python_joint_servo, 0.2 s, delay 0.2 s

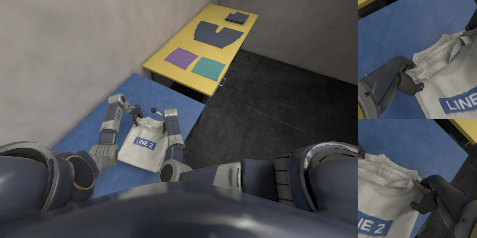R joints 103 -47 -89 59 -47 -58 33, 412 94 107, -40 34 -85, 82 -28 -50, 30, tips 15 24 125, 21 69 126, 4 70 125, -12 70 122, -27 72 109. L joints 35 30 -34 54 28 -77 -23, 467 283 107, -53 -2 -85, -82 28 50, 30, tips 15 -24 124, 21 -69 125, 4 -69 125, -12 -69 122, -28 -72 109. Torso joints 819. Base. Head 0 62. Camera 98 2 861, 47 0 -88, 0 -100 0
right.servo_j([1.801, -0.820, -1.558, 1.032, -0.820, -1.016, 0.577])
right.gripper.move(0.030)
right.move_thumb(0.015, 0.024, 0.125)
right.move_index(0.021, 0.069, 0.126)
right.move_middle(0.004, 0.070, 0.125)
right.move_ring(-0.012, 0.070, 0.122)
right.move_little(-0.027, 0.072, 0.109)
left.servo_j([0.607, 0.529, -0.588, 0.938, 0.487, -1.350, -0.398])
left.gripper.move(0.030)
left.move_thumb(0.015, -0.024, 0.124)
left.move_index(0.021, -0.069, 0.125)
left.move_middle(0.004, -0.069, 0.125)
left.move_ring(-0.012, -0.069, 0.122)
left.move_little(-0.028, -0.072, 0.109)
torso.move(0.819)
base.move(0.000, 0.000, 0.000)
head.move(0.001, 1.082)

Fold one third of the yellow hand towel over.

right.servo_j([1.751, -0.798, -1.558, 1.063, -0.825, -0.959, 0.603])
right.gripper.move(0.039)
right.move_thumb(0.015, 0.019, 0.125)
right.move_index(0.021, 0.073, 0.126)
right.move_middle(0.004, 0.074, 0.125)
right.move_ring(-0.012, 0.074, 0.122)
right.move_little(-0.027, 0.076, 0.109)
left.servo_j([0.631, 0.495, -0.576, 0.981, 0.502, -1.312, -0.434])
left.gripper.move(0.041)
left.move_thumb(0.015, -0.019, 0.124)
left.move_index(0.021, -0.075, 0.125)
left.move_middle(0.004, -0.075, 0.125)
left.move_ring(-0.012, -0.076, 0.122)
left.move_little(-0.028, -0.077, 0.109)
head.move(0.001, 1.080)
